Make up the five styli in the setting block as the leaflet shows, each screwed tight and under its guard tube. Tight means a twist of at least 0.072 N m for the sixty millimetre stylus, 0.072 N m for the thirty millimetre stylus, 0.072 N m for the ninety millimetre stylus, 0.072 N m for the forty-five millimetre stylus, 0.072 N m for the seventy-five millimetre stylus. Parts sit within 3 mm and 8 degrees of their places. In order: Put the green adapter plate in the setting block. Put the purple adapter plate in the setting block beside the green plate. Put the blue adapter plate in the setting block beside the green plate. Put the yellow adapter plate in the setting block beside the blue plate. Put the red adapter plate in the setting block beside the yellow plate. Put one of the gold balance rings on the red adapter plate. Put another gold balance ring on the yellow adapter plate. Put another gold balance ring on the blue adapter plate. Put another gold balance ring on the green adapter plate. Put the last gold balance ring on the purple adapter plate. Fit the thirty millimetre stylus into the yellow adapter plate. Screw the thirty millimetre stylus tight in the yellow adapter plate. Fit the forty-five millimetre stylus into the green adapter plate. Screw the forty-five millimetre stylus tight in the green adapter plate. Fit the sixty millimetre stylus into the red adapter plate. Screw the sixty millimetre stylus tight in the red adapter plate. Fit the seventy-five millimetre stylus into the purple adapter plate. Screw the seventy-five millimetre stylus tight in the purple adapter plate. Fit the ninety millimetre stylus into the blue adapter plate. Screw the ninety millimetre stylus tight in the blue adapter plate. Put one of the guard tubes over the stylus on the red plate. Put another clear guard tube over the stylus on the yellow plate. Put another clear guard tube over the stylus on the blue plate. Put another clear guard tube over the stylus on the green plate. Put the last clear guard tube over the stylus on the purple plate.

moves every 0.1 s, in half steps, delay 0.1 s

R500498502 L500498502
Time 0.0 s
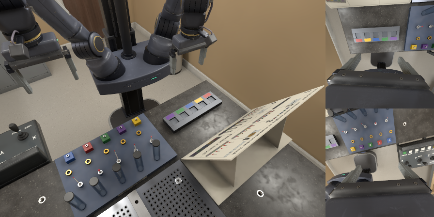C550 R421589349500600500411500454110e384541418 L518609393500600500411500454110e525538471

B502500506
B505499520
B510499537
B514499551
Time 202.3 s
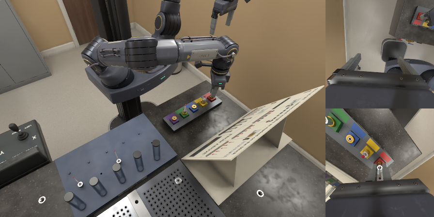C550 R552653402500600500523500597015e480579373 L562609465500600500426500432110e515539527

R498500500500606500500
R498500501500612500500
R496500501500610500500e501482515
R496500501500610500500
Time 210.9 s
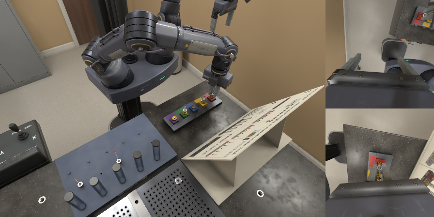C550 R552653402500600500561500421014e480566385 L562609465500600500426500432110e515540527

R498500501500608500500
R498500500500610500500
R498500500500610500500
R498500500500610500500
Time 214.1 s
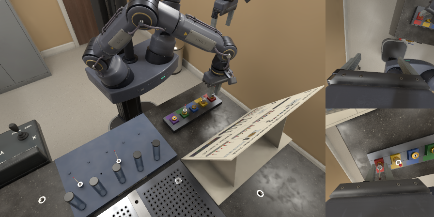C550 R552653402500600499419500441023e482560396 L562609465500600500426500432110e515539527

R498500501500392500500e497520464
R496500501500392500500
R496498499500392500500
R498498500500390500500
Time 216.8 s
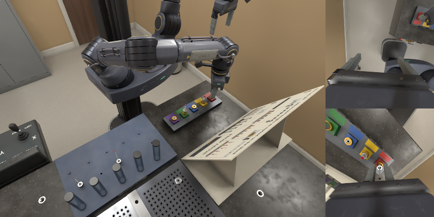C550 R552653402499600500516500599023e481579373 L562609465500600500426500432110e515540527

hold
hold
hold
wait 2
R498498500500546498500e500496502
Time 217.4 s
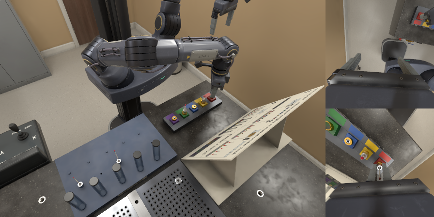C550 R552653402499600500516500599014e481579373 L562609465500600500426500432110e515540527

R498498500499592498500
R498498501498610500500
R498498501500612500500e501482515
R498498500500608500500
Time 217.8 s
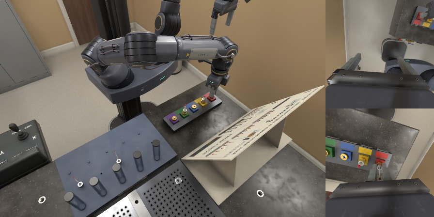C550 R552653402500600500572500569014e480575376 L562609465500600500426500432110e515540527

R498498500500610500500
R496498501500610500500
R496498501500608500500
R496500501500612500500
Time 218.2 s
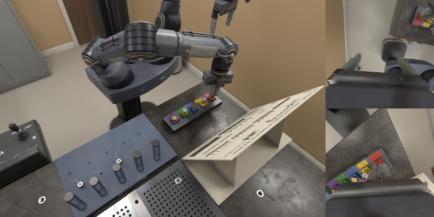C550 R552653402500600500600500493014e480570380 L562609465500600500426500432110e515540527

R498500500500610500500e503484519
R498500500500608500500
R498500501500608500500
R498500501500612500500
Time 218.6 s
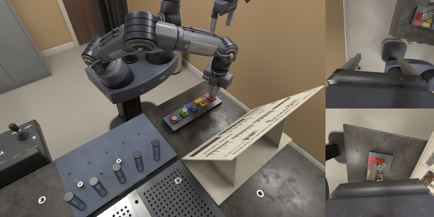C550 R552653402500600500562500421014e480566385 L562609465500600500426500432110e515539527

R498500501500610500500
R498500501500612500500e502488523
R496500501500608500500
R496500501502608500500
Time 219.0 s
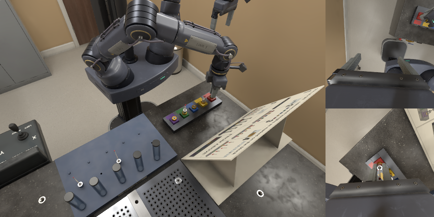C550 R552653402500600499483500401014e481562391 L562609465500600500426500432110e515540527

R496500501502610500500
R498500501500608500500
R498500501500608500500
R498500501500608500500
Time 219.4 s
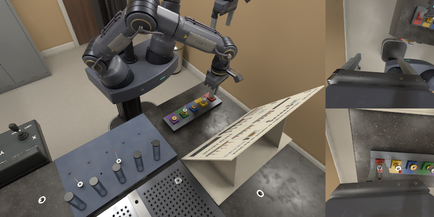C550 R552653402500600500416500446014e482559398 L562609465500600500426500432110e515540527

R498500501500610500500
R498500501500610500500
R498500501500610500500e506492526
R498500501500610500500
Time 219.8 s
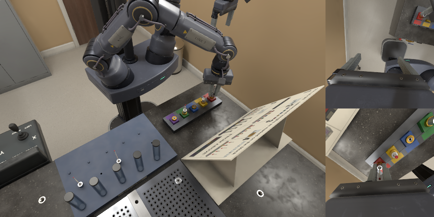C550 R552653402500600500403500525014e483557405 L562609465500600500426500432110e515540527

R496500499500610500500
R496500501500610500500
R498500501500602500510
R498500501500564500509
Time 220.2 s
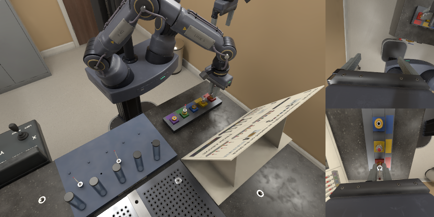C550 R552653402500600500453500588014e484556412 L562609465500600500426500432110e515539527

hold
hold
hold
hold
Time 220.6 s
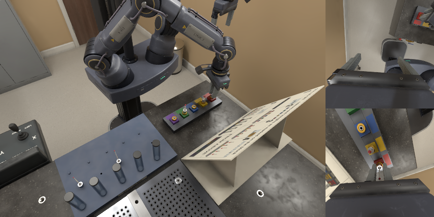C550 R552653402500600500471500596023e485556413 L562609465500600500426500432110e515539527

R497498497500492500500
R497498497500456500500
R498498500500416500500
R498498501500396498500
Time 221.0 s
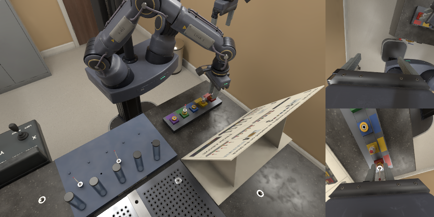C550 R552653402500600500450500587023e484556410 L562609465500600500426500432110e515539527

R498498500500392498500
R498498500500392500500e494510459
R498498500500394500500
R496498499500392500500
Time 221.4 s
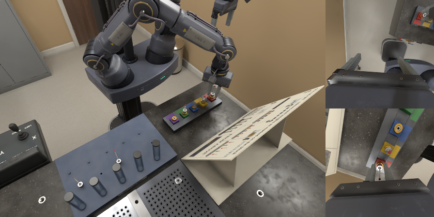C550 R552653402500600500403500523023e482558402 L562609465500600500426500432110e515540527

R496498501500394500500
R498498501500394500500
R498500501500392500500
R498500500500394500500
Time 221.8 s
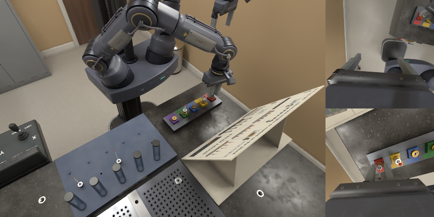C550 R552653402500600500416500446023e482560396 L562609465500600500426500432110e515540527

R498498500500394500500
R498498500500394500500
R498498501500394500500e498520467
R498498500500396500500
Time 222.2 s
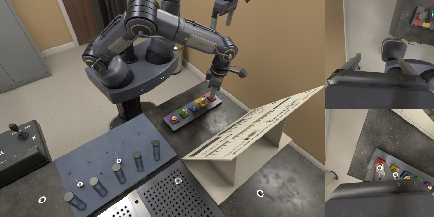C550 R552653402500600500481500402023e481563389 L562609465500600500426500432110e515540527

R496498499500394500500
R496500501500392500500
R496500501500392500500
R498498500500394500500
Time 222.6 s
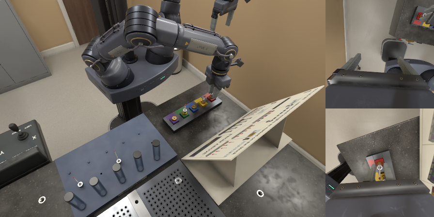C550 R552653402500600500558500419023e480567384 L562609465500600500426500432110e515540527

R498498500500394500500
R498498501500394500500
R498500501500394500500e500526475
R498498500500396498500
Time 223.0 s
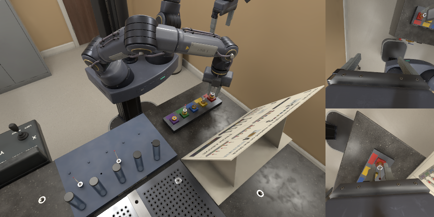C550 R552653402499600500599500486023e480572379 L562609465500600500426500432110e515540527

R498498500500400498500
R498498500500440500500
R498500501500480500500
hold
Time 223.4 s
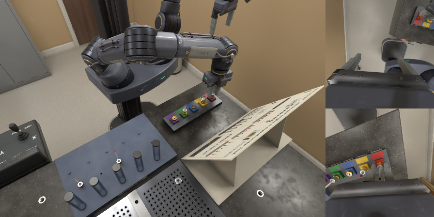C550 R552653402500600500591500542023e480574376 L562609465500600500426500432110e515540527

R496498499500500500477
hold
R498498500
hold
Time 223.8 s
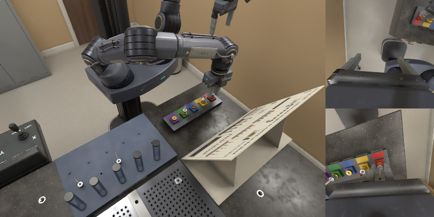C550 R552653402500600500591500542023e480574376 L562609465500600500426500432110e515540527

hold
hold
hold
hold
R498500501500544500500
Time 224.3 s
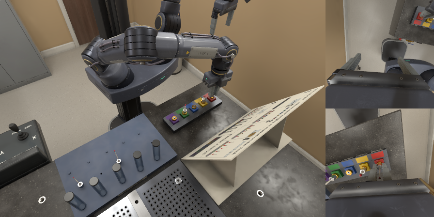C550 R552653402500600500591500542014e480574377 L562609465500600500426500432110e515540527

R498500501500590500500
R498500501500604500500
R498500501500604500500e500484516
R498500501500606500500
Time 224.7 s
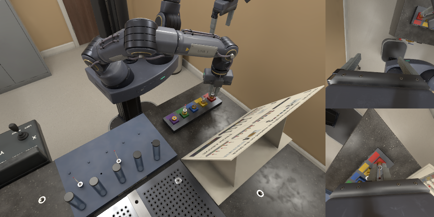C550 R552653402500600500596500472014e480570380 L562609465500600500426500432110e515540527

R498500501500608500500
R498500501500608500500
R498500501500606500500
R498500501500604500500e503486519
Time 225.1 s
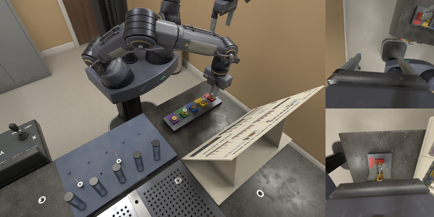C550 R552653402500600500546500411014e481566386 L562609465500600500426500432110e515540527

R498500501500606500500
R498500500500606500500
R498500500500606500500
R498500500500608500500
